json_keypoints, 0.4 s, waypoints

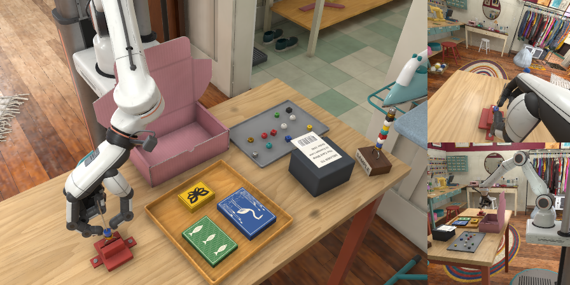R 653 -322 75, 36 -8 -93, -22 -97 0, 4, tips 23 47 154, 26 82 157, 9 63 93, -14 60 83, -31 58 75. Base. Camera 1176 -417 782, -59 43 -68, 58 81 0
{"arm": {"points": [610.1, -312.3, 186.2, 655.5, -310.7, 74.6, 650.2, -333.7, 74.6], "thumb": [23.2, 47.1, 154.2], "index": [26.0, 81.6, 157.3], "middle": [9.2, 62.6, 93.0], "ring": [-14.3, 59.7, 82.6], "little": [-30.6, 58.0, 75.0]}, "base": [0.0, 0.0, 0.000]}

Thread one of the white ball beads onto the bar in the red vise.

{"arm": {"points": [575.6, -276.6, 209.0, 622.6, -267.2, 97.2, 613.7, -305.8, 97.2], "thumb": [23.6, 38.2, 154.2], "index": [24.0, 95.0, 156.3], "middle": [9.2, 61.9, 103.7], "ring": [-14.2, 59.1, 89.6], "little": [-30.8, 57.0, 80.6]}, "base": [0.1, 0.1, 0.000]}
